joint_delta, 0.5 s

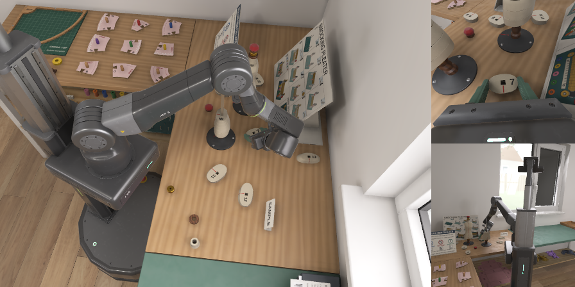R joints -35 71 63 47 73 45, 428 396 16, -60 44 -67, 59 81 0, 61. Torso joints 502. Base. Camera 634 -337 1096, -25 48 -84, 88 47 1

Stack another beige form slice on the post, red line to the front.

R498448513456554496489 B500500500
